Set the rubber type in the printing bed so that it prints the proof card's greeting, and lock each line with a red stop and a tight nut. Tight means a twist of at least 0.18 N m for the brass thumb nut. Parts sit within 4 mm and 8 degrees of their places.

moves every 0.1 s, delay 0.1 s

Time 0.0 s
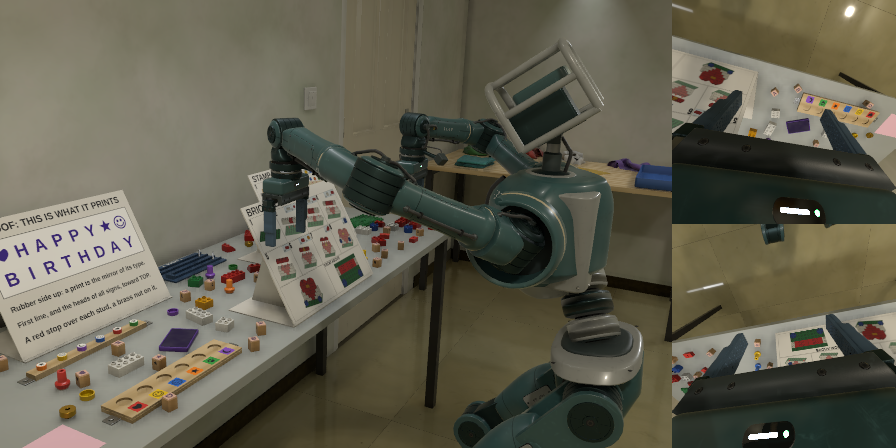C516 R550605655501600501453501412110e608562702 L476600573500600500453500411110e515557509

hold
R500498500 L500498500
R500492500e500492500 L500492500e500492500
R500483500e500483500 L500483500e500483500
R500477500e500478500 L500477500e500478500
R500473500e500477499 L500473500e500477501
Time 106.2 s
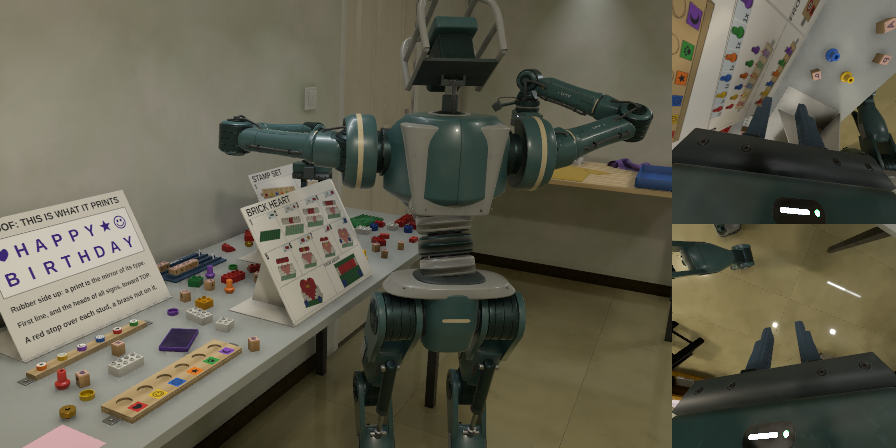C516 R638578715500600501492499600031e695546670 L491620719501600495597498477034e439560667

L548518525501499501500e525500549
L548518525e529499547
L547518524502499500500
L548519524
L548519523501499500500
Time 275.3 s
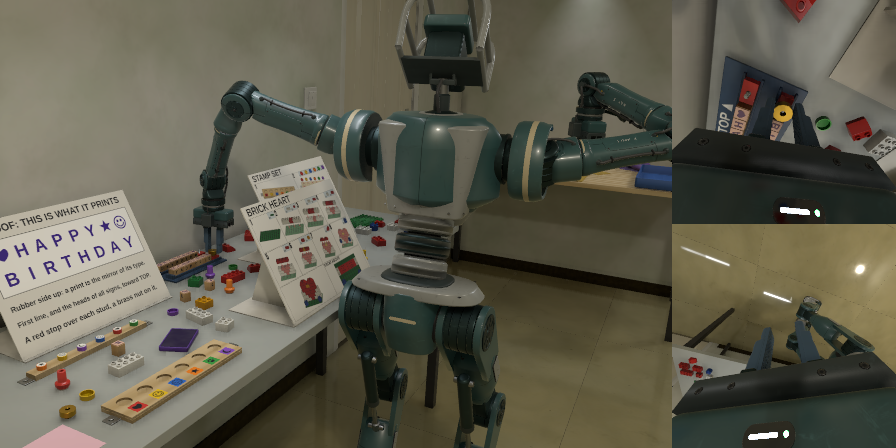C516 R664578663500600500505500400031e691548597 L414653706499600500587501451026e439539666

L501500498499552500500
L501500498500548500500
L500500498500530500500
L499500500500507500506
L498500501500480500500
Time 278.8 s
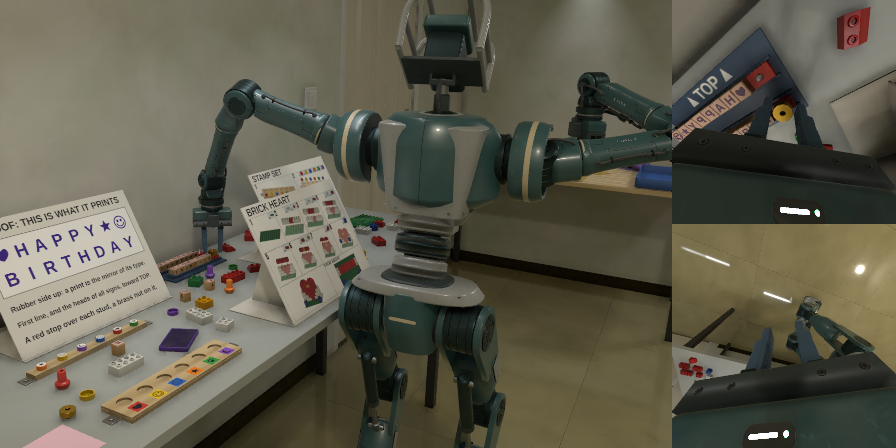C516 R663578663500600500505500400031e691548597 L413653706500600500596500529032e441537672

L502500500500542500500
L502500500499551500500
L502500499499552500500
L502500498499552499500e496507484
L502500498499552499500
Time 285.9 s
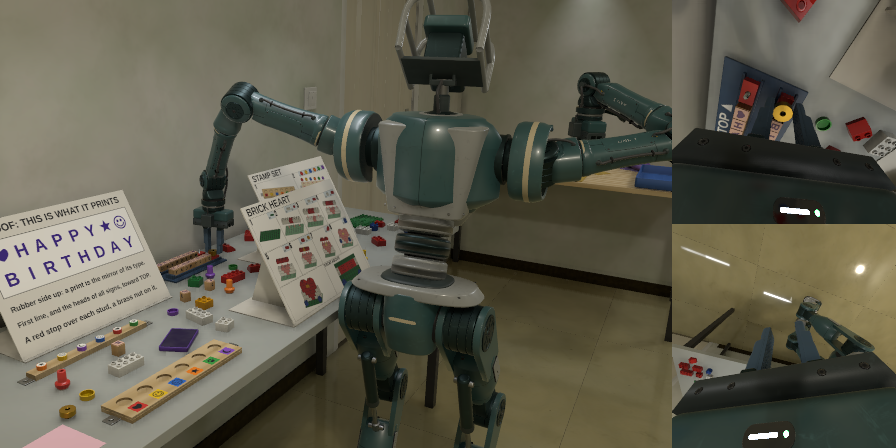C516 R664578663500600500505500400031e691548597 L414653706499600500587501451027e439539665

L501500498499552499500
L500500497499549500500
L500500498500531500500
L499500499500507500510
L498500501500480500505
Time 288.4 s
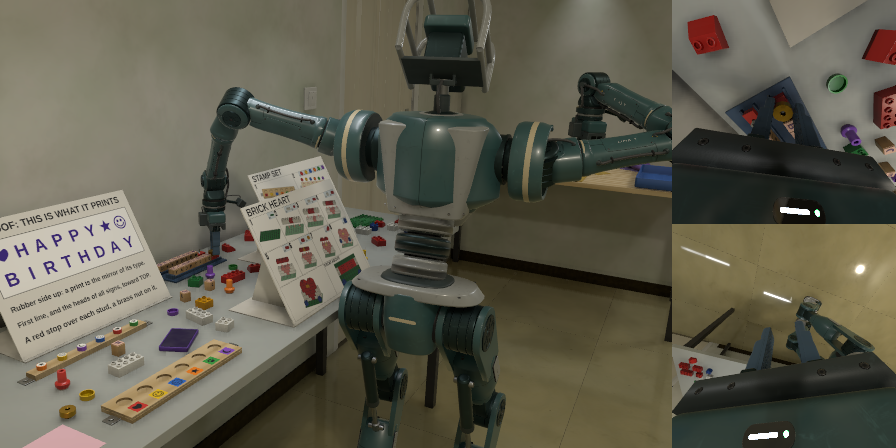C516 R664578663500600500505500400031e691548597 L415653705500600500531500405031e438542660

L498501502500459501500
L499500502501449500500
L498499502501448500500
L498499502501448500500e502496510
L498500502501448500500
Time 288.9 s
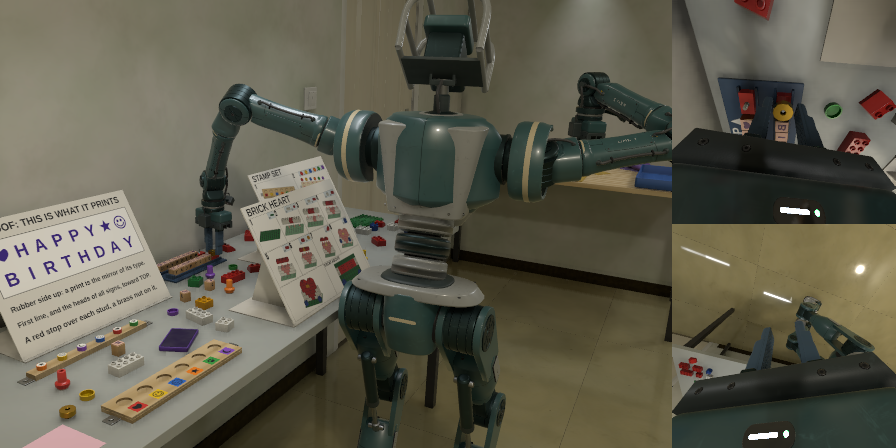C516 R663578663500600500505500400031e691548597 L414653706500600500593500464032e439539667

L498500500500448500500
L498500500500451501500
L498500500500470501500
L500500500500493500491
L501500500500520500500
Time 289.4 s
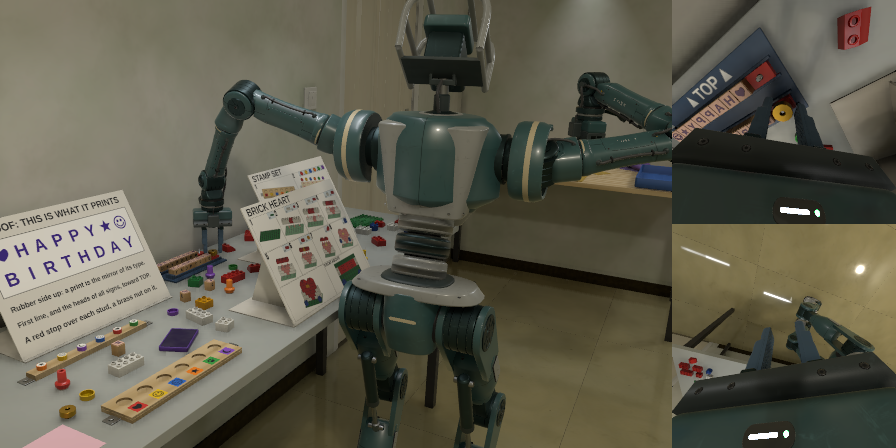C516 R663578663500600500505500400031e691548597 L413653706499600500596501529032e441537671

L502500500500542500500
L502500499499551499500
L502500499499552499500e496507485
L502500498499552500500
L501500498500552500500
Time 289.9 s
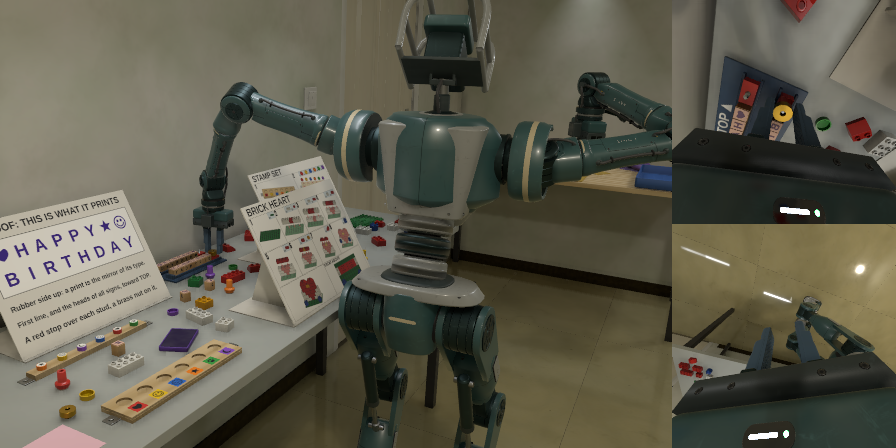C516 R663578663500600500505500400031e691548597 L414653706499600500582500443027e439540665

L501501497500552499500
L500501497499549500500
L500501498499531500500
hold
hold
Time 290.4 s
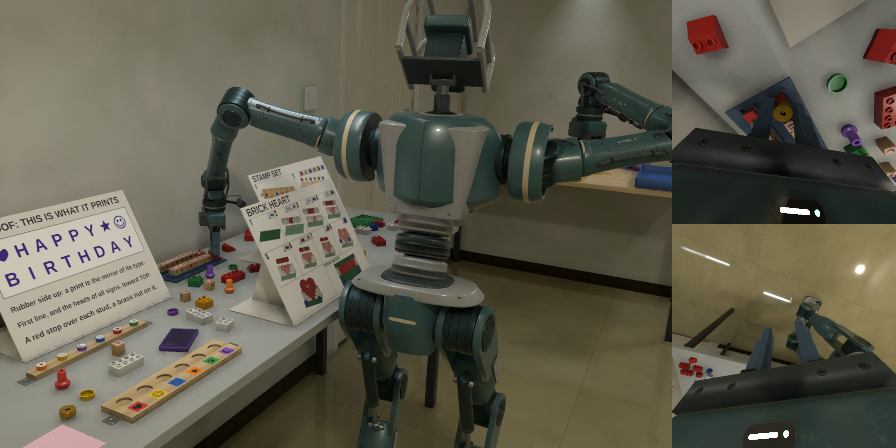C516 R664578663500600500505500400031e691548597 L415653706500600500529500404027e438542661

hold
L498500501500478500510
L498500502500456500505e501497508
L498500503501448501500
L498500502501448501500
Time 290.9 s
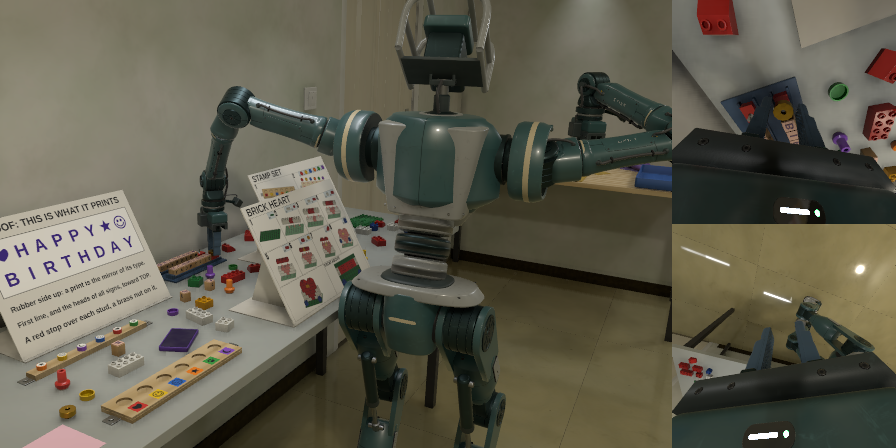C516 R663578663500600500505500400031e691548597 L414653706500600500566500424032e439540664

L498500501500448500500
L498500502501448500500
L498500501501448501500
L498499500501452501500
L499500500500470500500
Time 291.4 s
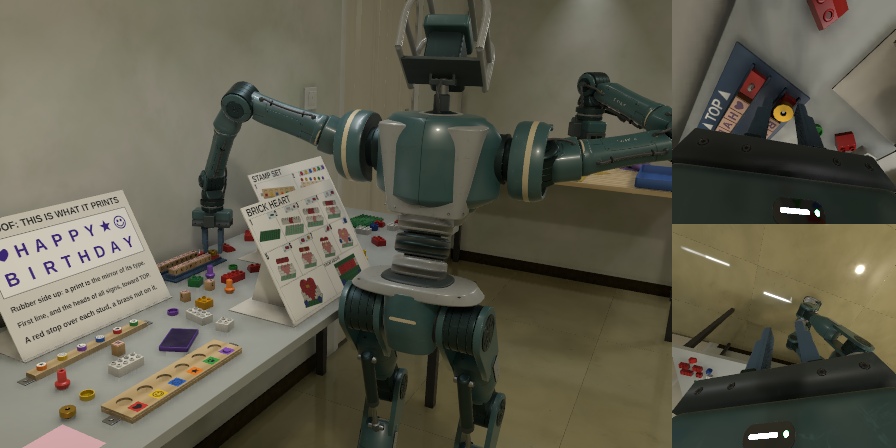C516 R663578663500600500505500400031e691548597 L413653706499600500599501512032e441537671

L500500500500493500491
L501500500500520500500
L502500500500541500500e496505486
L502500500499551499500
L502500499499552499500
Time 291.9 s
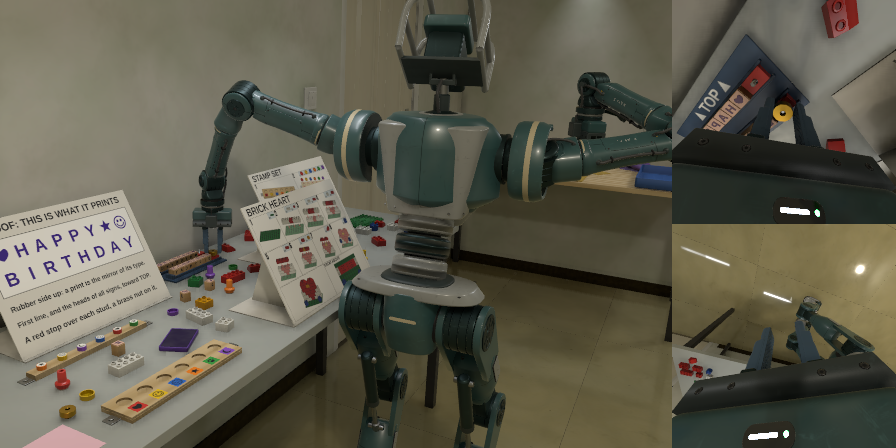C516 R663578663500600500505500400031e691548597 L414653706500600500598500479028e440539667

L502501498500552500495
L501501498500553500500
L501501498499552500500
L500501498499548500500
L500501498499530500500
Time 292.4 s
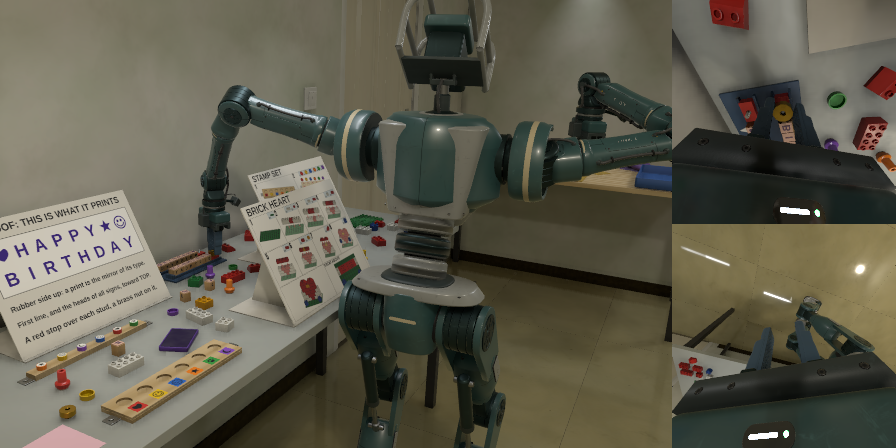C516 R664578663500600500505500400031e691548597 L415653706499600500539501408028e438541661

L499501499500508500510
L499500501500480500505e500500502
L499500502500458500500
L499500502500449500500
L498500502501448500500
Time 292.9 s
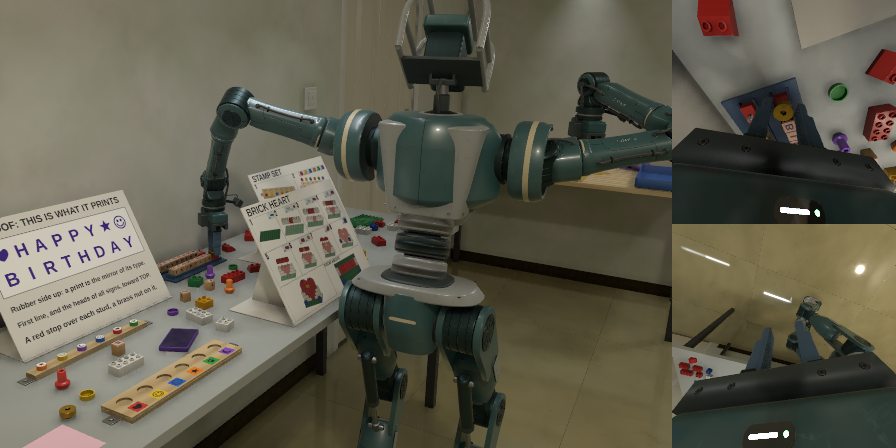C516 R663578663500600500505500400031e691548597 L414653706500600500572500431033e439541664

L497500502501448500500
L498500501501448501500
L498500501501448501500
L498499500501451500500
L498499500500470500500
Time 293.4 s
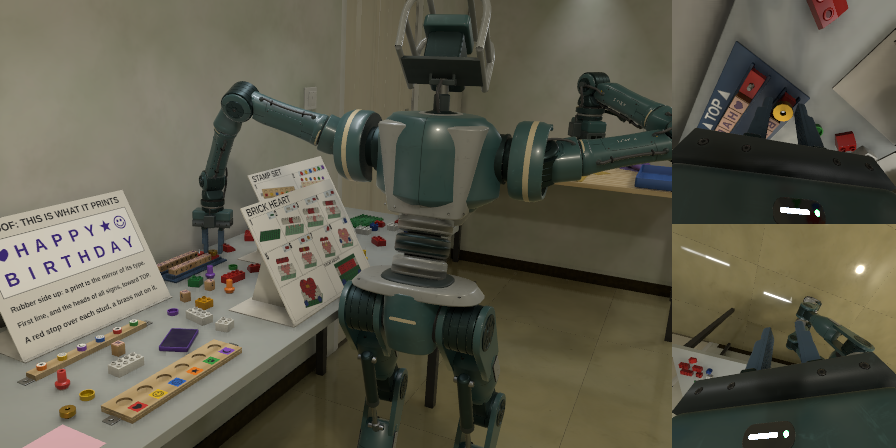C516 R663578663500600500505500400031e691548597 L413653706500600500598500520033e441538671

L499500500500493500491
L501501500500520500500e498503493
L502501500499542500500
L502501499499551500500
L502501499499552500495
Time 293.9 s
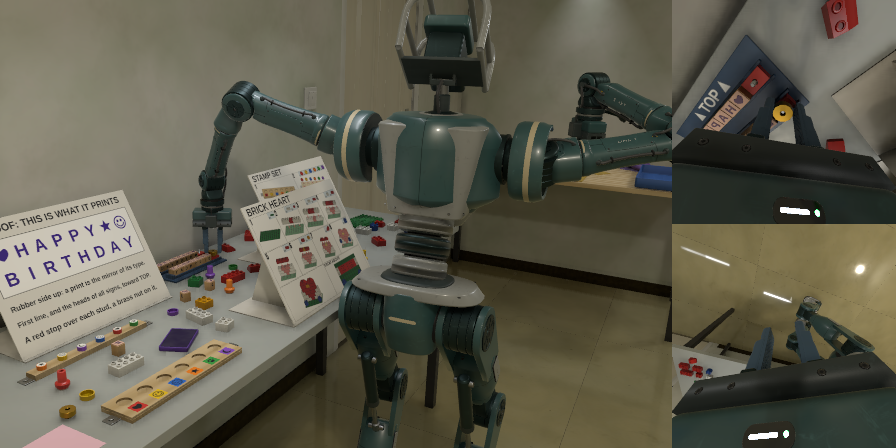C516 R664578663500600500505500400031e691548597 L414653707499600500599501488028e440539668

L502501498499552499500
L501501498499552499500e496508484
L501501497499553499500
L500501497500549500500
L499501498500530500500
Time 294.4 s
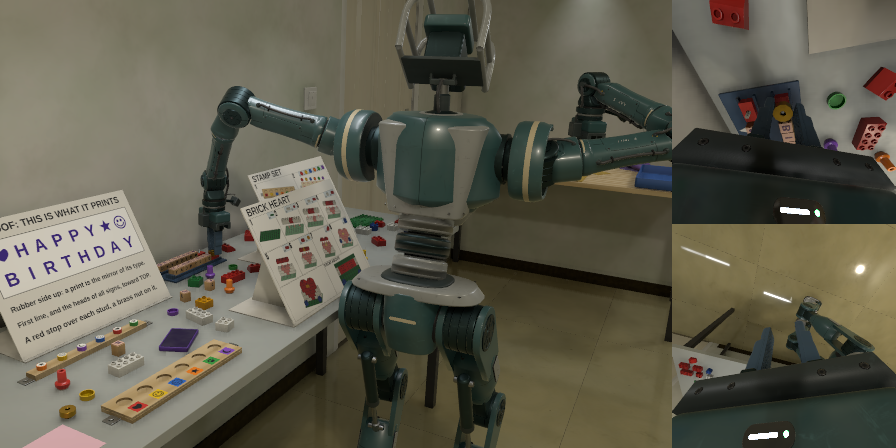C516 R664578663500600500505500400031e691548597 L415653706500600500538500408028e438542661

L499501499500507500510
L498501501500480500505
L498501502500458500500
L499500502500449500500
L498499502501448501500
